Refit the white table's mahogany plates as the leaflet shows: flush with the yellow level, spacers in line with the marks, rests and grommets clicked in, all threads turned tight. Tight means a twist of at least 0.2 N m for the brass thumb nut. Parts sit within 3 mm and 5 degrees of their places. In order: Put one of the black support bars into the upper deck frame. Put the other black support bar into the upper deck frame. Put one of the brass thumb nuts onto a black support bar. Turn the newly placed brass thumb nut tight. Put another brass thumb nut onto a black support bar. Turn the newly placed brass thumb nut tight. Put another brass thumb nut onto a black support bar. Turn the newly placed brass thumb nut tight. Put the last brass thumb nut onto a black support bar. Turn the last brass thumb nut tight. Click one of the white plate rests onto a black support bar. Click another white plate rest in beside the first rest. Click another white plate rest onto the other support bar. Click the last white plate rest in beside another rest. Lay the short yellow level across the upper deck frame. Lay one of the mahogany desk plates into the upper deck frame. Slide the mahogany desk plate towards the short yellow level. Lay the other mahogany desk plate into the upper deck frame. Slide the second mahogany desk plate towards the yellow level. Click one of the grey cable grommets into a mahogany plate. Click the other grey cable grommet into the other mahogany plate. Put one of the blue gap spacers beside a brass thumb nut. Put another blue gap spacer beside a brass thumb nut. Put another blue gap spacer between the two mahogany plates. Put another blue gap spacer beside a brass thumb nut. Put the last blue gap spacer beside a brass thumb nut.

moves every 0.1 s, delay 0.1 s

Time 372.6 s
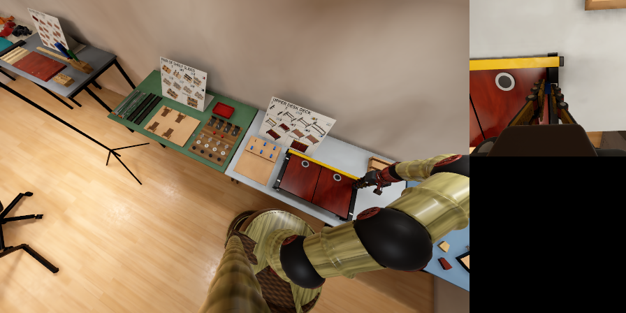C566 R689733304500600500590500456013e632581271

hold
hold
R499504499
R499509499
R498508499
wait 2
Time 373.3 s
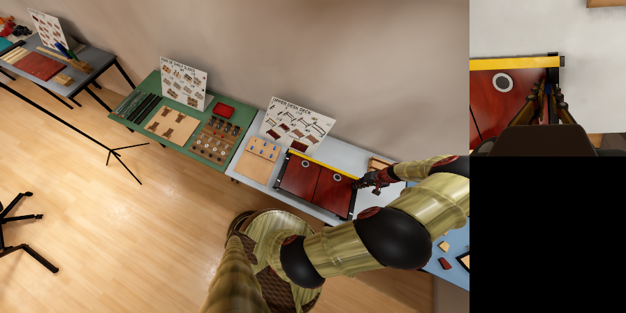C566 R689735304500600500590500456013e633582271

R499501500500500500517
hold
hold
hold
hold
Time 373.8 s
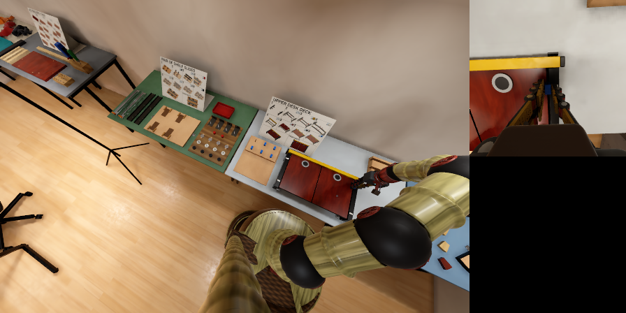C566 R689736304500600500590500456020e633583272

hold
hold
hold
hold
hold
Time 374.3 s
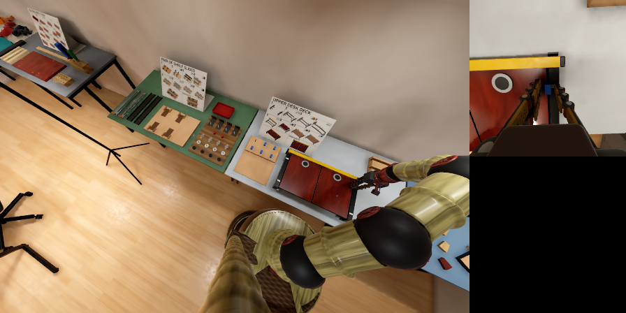C566 R689736304500600500590500456030e633583272

R498488500
R496479501500500500504
R484475507
R467481513500500500500
R451488523
R441493529
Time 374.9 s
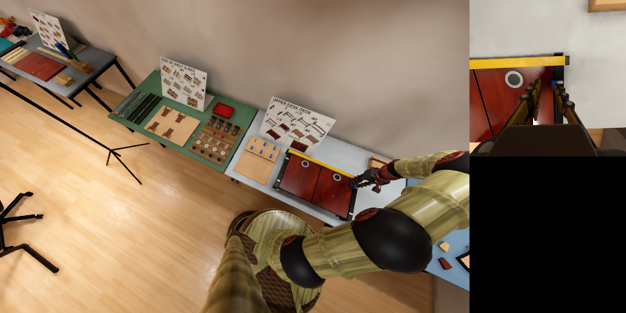C566 R682728307500600500590500456033e627576272

R436498531
R436498530
R435499530
R435499530
R434499531
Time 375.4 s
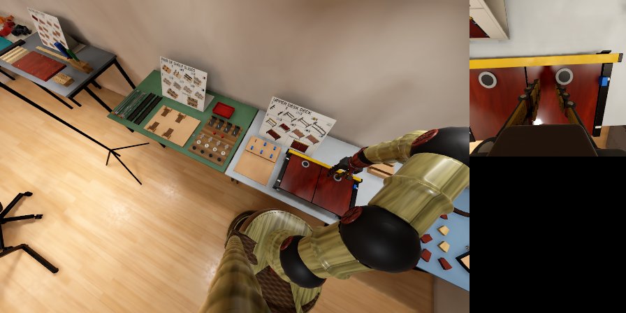C566 R652727322501600499590499456034e611569282

R434498531
R435498531
R435498531
R435499531
R435499530
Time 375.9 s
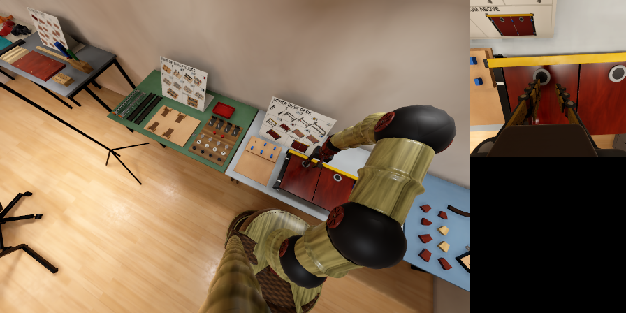C566 R620727337501600499590499456034e593566292

R435499530
R436499530
R436499530
R436499531
R436498531501500502500
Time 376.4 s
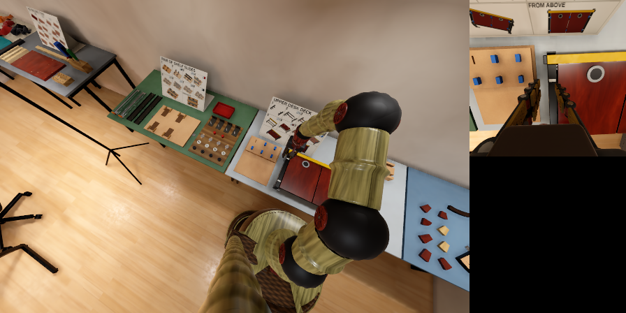C566 R587727353501600499590498456034e574567301

R436498531
R436499530
R436500530
R438505530
R444511528
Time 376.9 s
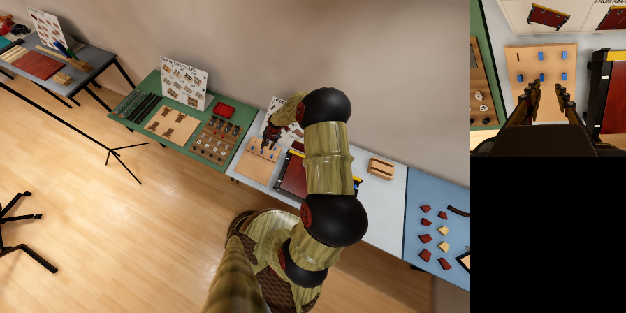C566 R555727368501600499590499456034e555571308

R460522519
R477529511
R492529503
R499522501
R502511499
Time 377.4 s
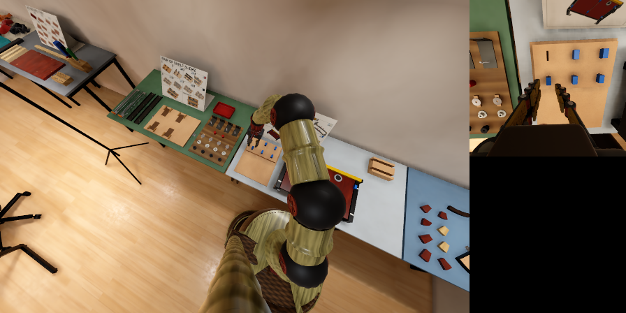C566 R538738377501600499590499456034e545583315

hold
hold
hold
hold
hold
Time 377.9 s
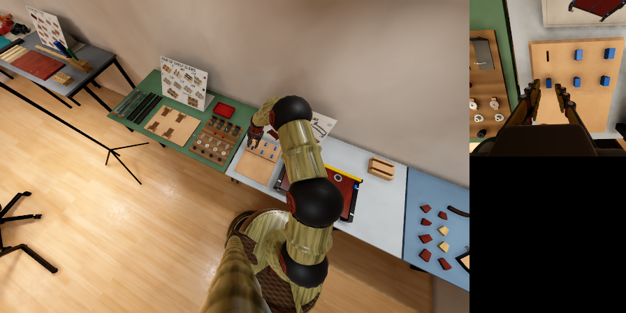C566 R537741377500600500590500456034e545586317

hold
R502498498
hold
hold
hold
hold
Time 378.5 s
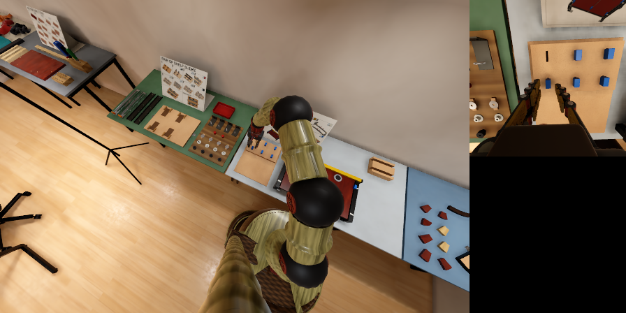C566 R538742377500600500590500456034e545586316

hold
hold
hold
hold
R500498498
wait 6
R501506499500499500500
R502514499
R502518498
R501515499
R500508499
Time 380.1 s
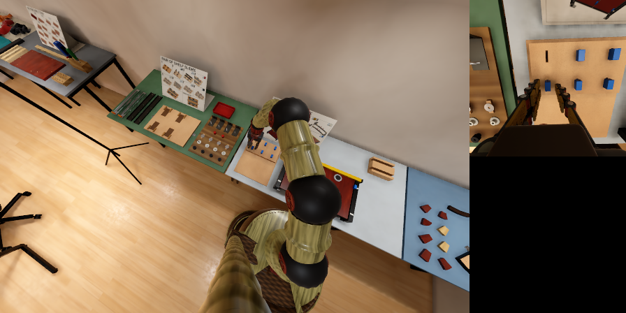C566 R538747377500600499590500457034e545590318

hold
hold
R501498498500500500466
Re498502506
hold
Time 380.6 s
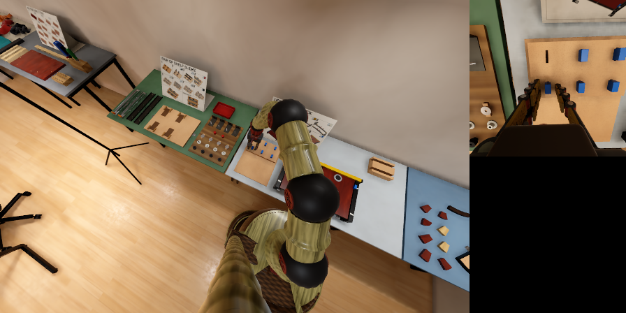C566 R538749377500600500590500457034e545592319

hold
hold
hold
hold
hold
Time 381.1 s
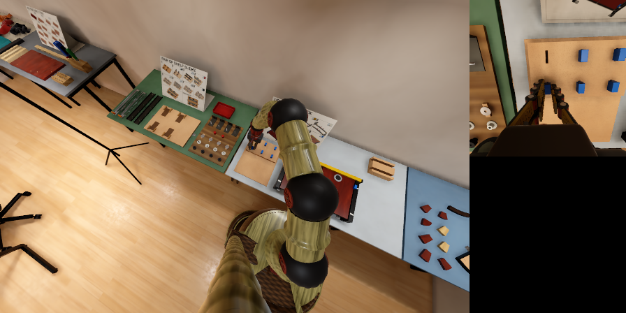C566 R538749377500600499590500457014e545591319

hold
hold
hold
hold
R500489498
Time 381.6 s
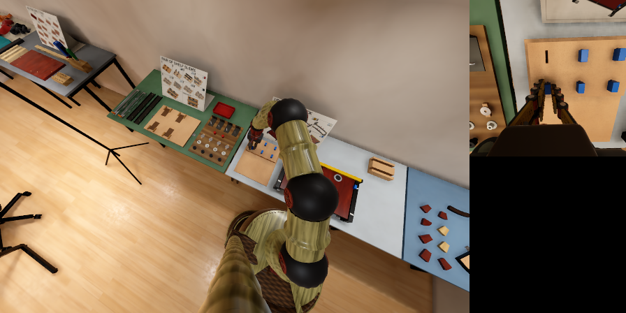C566 R538749377500600499590500457013e545591319

R500478498
R500464499
R503457496500500500500
R517456486
R533463472
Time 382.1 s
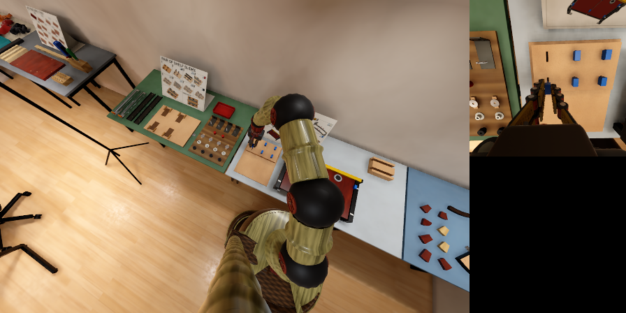C566 R538737377500600500590500457013e545582315

R546476461
R552487456
R553495454
R553498454
R553499454
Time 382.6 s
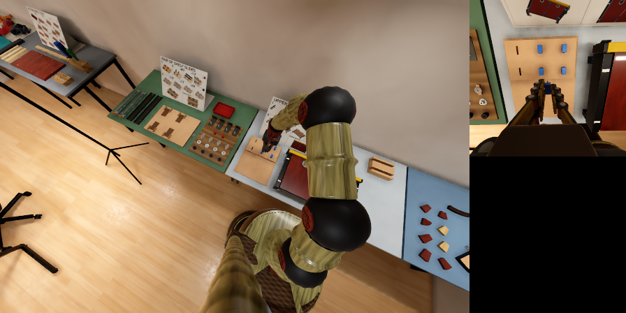C566 R560726359499600501590501457013e558567304

R553499454
R554499454
R554499454
R554499454
R554499454
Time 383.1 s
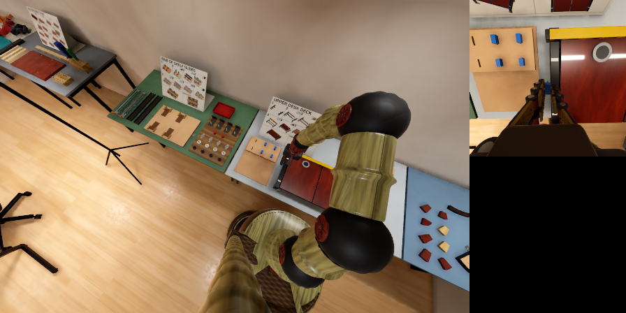C566 R586726337499600500590501457013e575561294

R554499453
R554499454
R554500453
R554499454
R554499454
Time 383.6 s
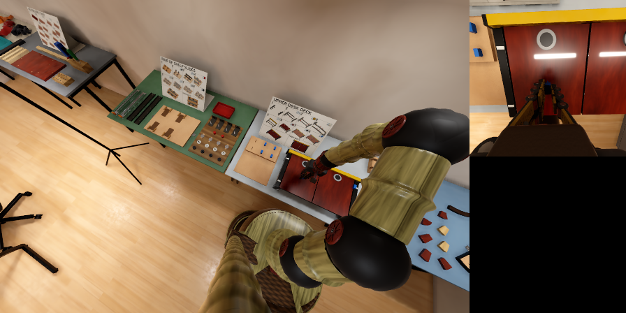C566 R613726315499600501590502457013e593559282

R554499454499501498500
R554499454
R554499454
R554499454
R554499454
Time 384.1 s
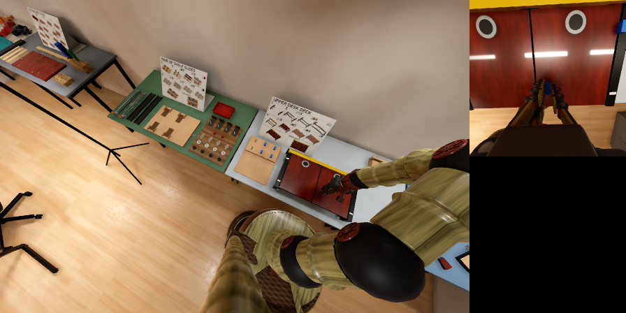C566 R639726292499600501590501456013e609560268

R551499455
R549499458
R542499463
R534501470
R521505481
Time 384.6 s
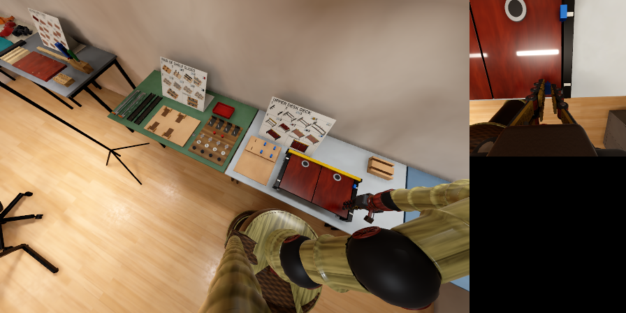C566 R664726272499600501590501456013e622563254

R511508491
R503506497
R500502499
hold
hold
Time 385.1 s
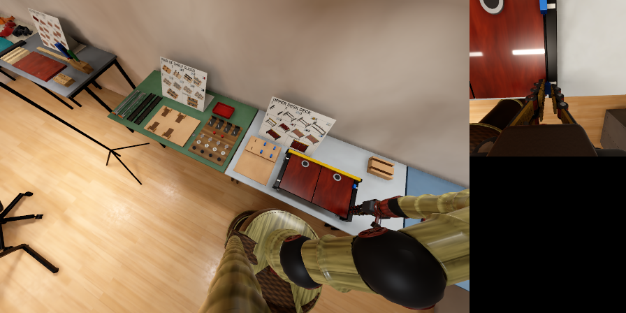C566 R670730266500600500590500456013e626566251

hold
hold
R498499501
hold
hold
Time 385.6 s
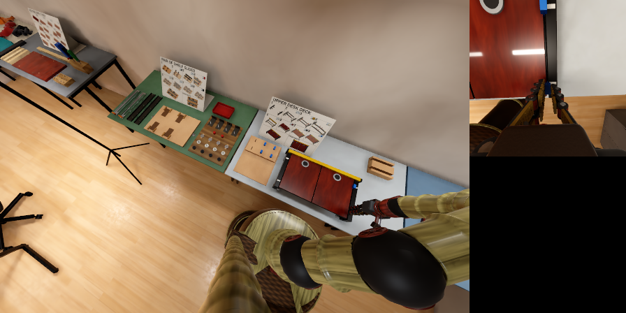C566 R670730267500600500590500456013e626566251

hold
hold
R499498499
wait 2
R500502502
R501506505
R500508504
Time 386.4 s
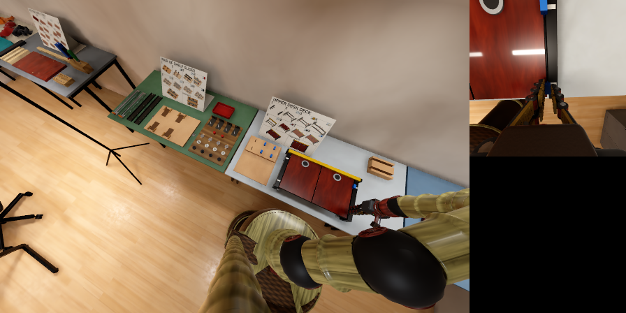C566 R671731267500600500590500456013e627567252

R499507502
R499503500
hold
hold
hold
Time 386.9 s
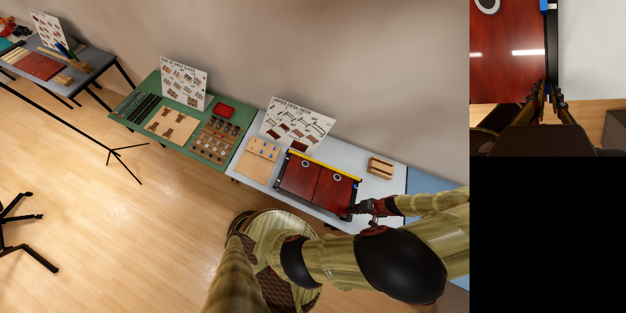C566 R671733268500600500590500456013e628569253

R499504499
R499509499
R499508499
R499503500
hold
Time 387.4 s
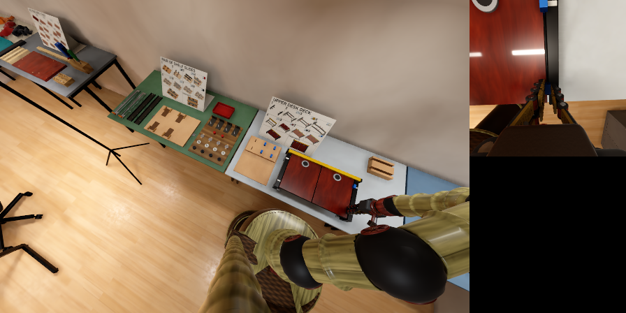C566 R672735268500600500590500456013e630571253

hold
R498496498
R497489497
R497483495
R497482495
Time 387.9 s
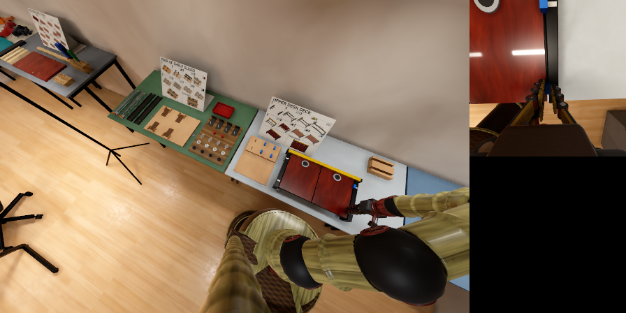C566 R671733267500600500590500456013e628570252

R497488497
R497495499
hold
hold
hold
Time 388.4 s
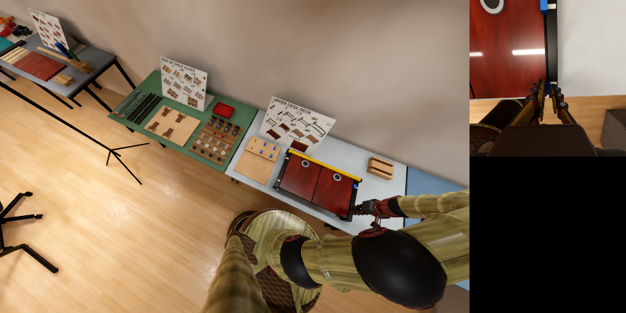C566 R670730267500600500590500456013e626566251

hold
hold
hold
hold
R500502502
R501506504
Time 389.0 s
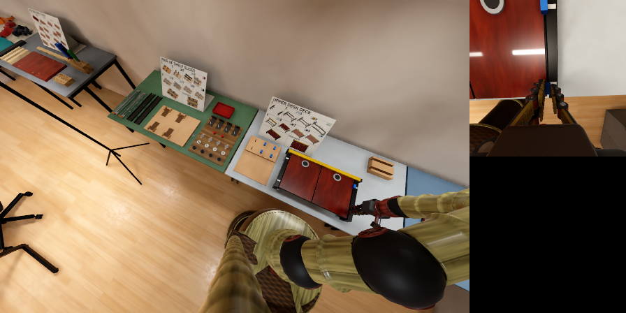C566 R670730267500600500590500456013e626566251

R500508504
R499507501
R498503500
hold
hold
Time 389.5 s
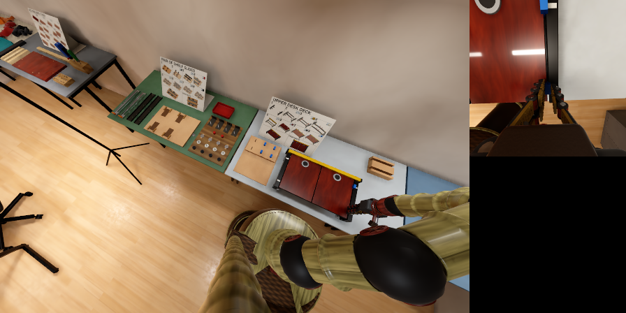C566 R671733268500600500590500456013e628569252

hold
R499504499
R499509499
R499508499
R499503500
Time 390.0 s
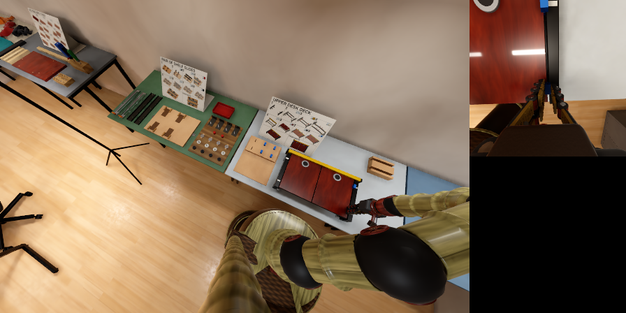C566 R671735268500600500590500456013e629571253

hold
hold
R498496498
R498489497
R497483496
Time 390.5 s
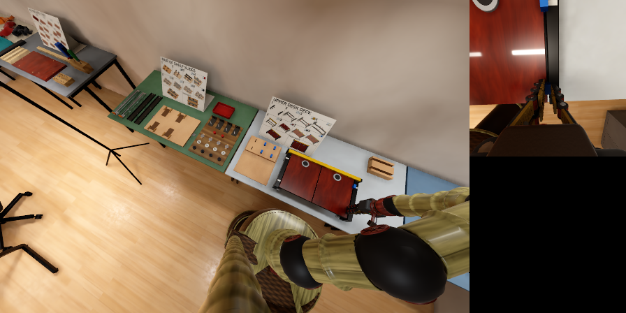C566 R671735268500600500590500456013e630571253

R497482496
R497488496
R498495498
hold
hold
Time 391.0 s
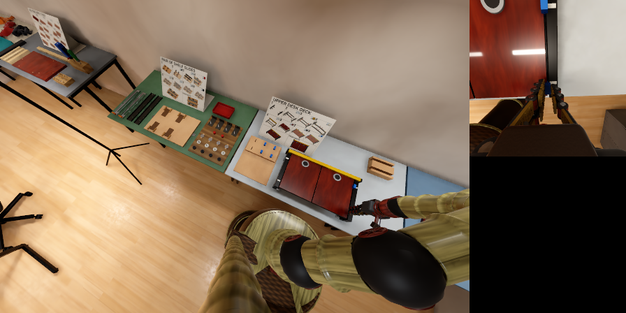C566 R670730267500600500590500456013e627566251

hold
hold
hold
hold
R500502502
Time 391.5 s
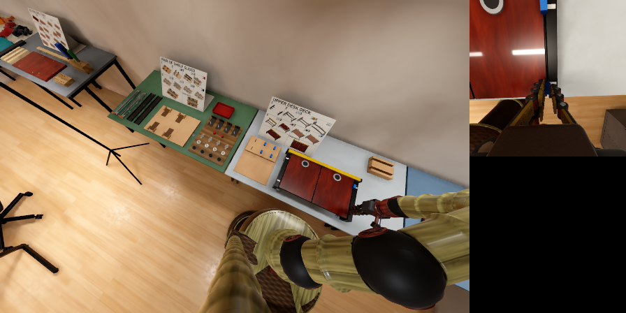C566 R670730267500600500590500456013e626566251

R501506505
R501508505
R500507502
hold
hold
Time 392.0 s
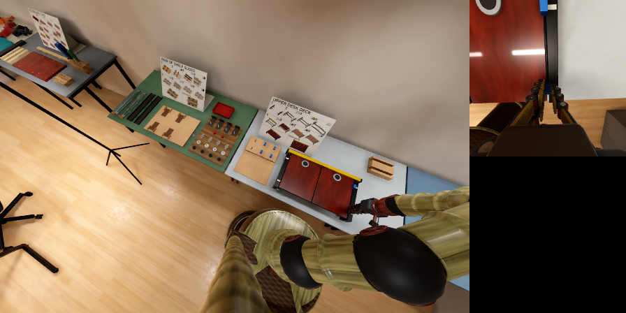C566 R671733268500600500590500456013e628569253

hold
hold
R499504500
R499509500
R499508500
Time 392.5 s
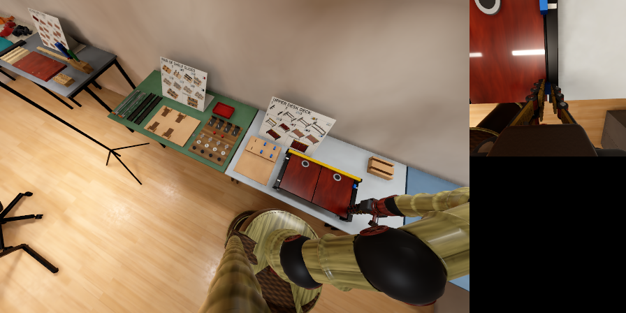C566 R671734268500600500590500456013e629570253

hold
hold
R498496498
R497489496
R496483495
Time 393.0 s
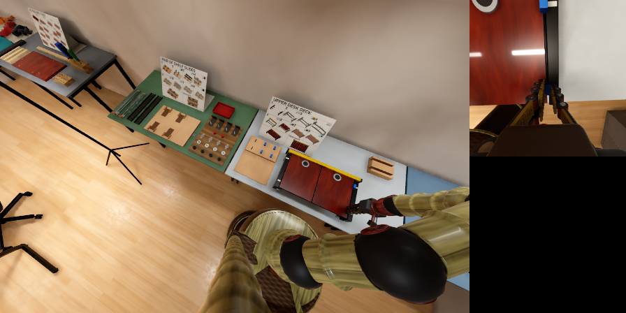C566 R672735268500600500590500456013e630571253

R496482495
R497488497
R498495498
hold
hold
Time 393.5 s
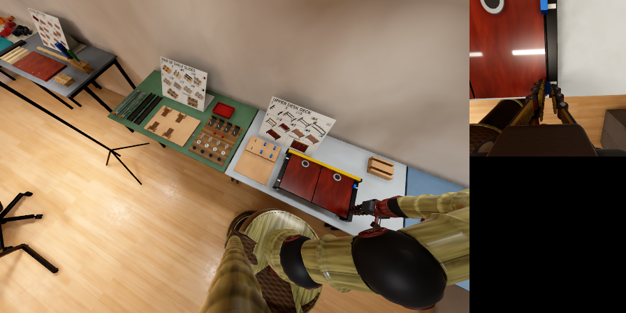C566 R671729267500600500590500456013e627566251

hold
hold
hold
hold
R499502503
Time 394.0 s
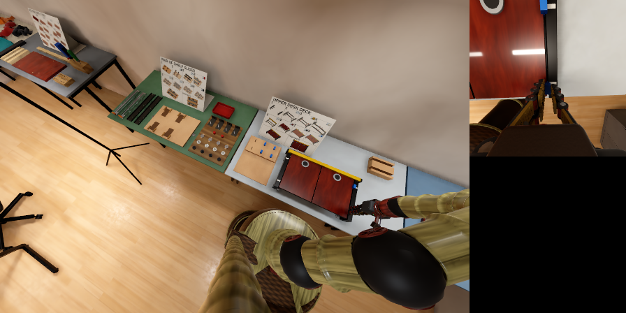C566 R670730267500600500590500456013e626566251

R500506506
R499508505
R499507502
hold
R498500499
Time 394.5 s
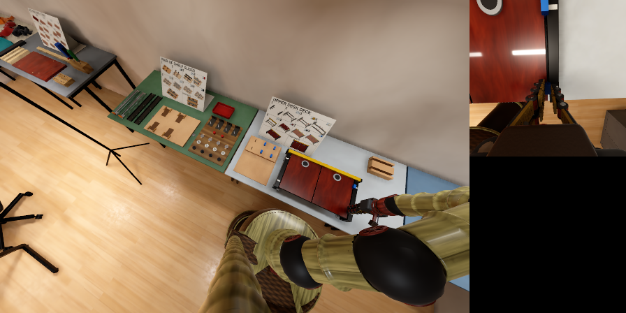C566 R671733268500600500590500456013e628569253

hold
hold
hold
hold
R498504500
R498509500
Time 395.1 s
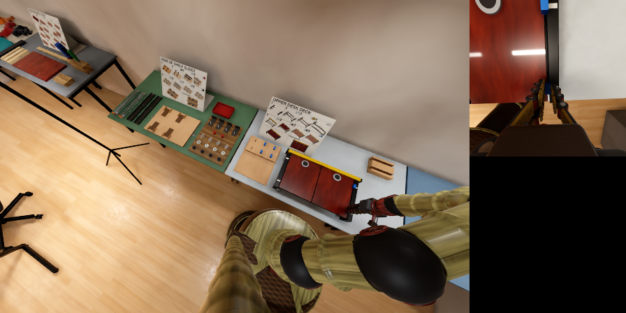C566 R671733268500600500590500456013e628569253

R498508499
hold
hold
R499496498
R498489496
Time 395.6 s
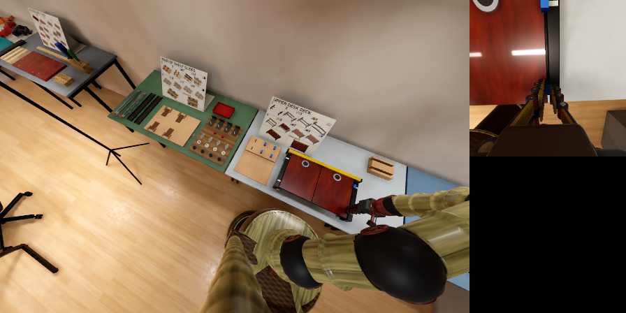C566 R671735269500600500590500456013e630571253

R498483495
R498482495
R497488497
hold
hold
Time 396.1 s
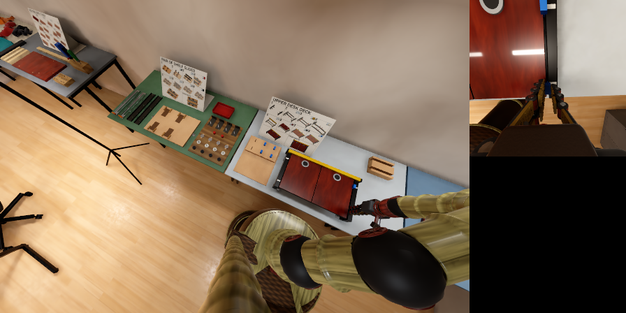C566 R670730267500600500590500456013e626566251

hold
R498502500
R497506500
R496505500
hold
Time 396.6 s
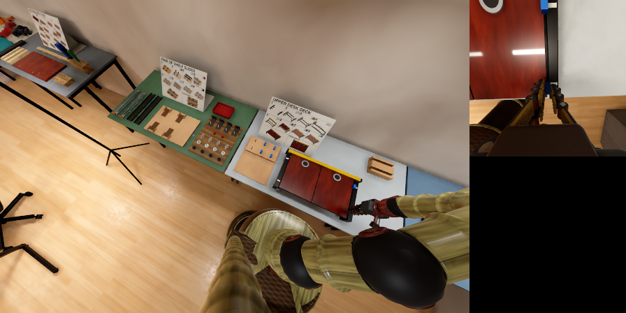C566 R670731267500600500590500456013e627567252

hold
hold
R499504499
R499509499
R499508499
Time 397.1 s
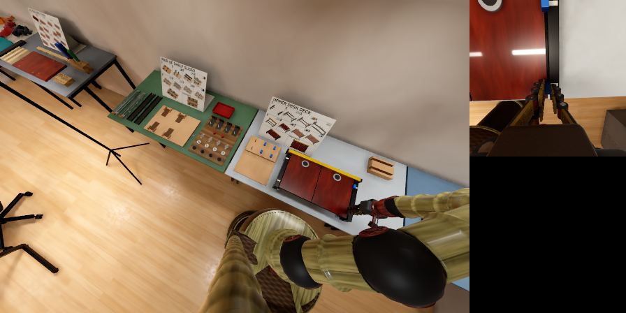C566 R670733267500600500590500456013e628568252

R499502500
hold
hold
hold
hold
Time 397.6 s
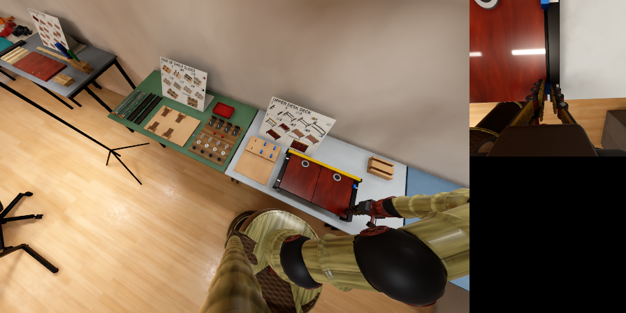C566 R670735267500600500590500456013e628570252

R499500500
hold
R499500500
hold
R498499499
hold
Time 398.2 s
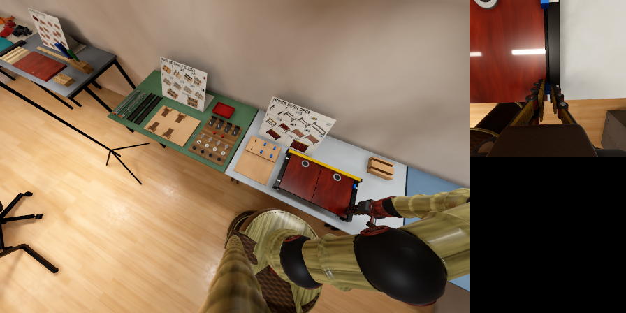C566 R670735267500600500590500456013e629570252

R498499499500500500517
hold
hold
hold
hold
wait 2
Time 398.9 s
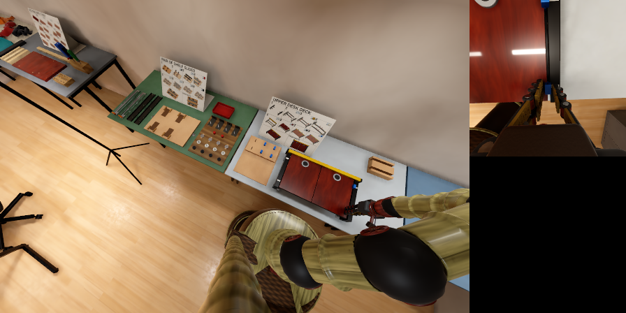C566 R670735267500600500590500456026e629570252

hold
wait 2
R499489500
R497480501500500500504
R490476510
R478480521
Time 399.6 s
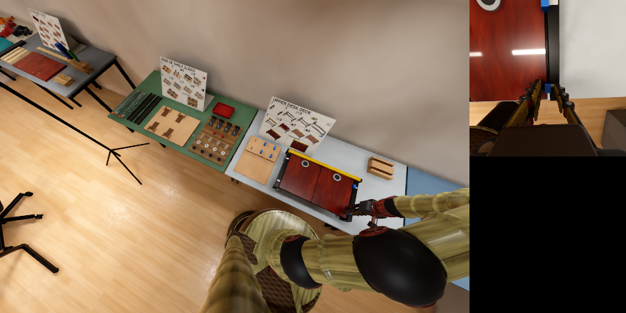C566 R669732267500600500590500456030e626568252

R467486535
R458492544
R453497549
R453498551
R452499550
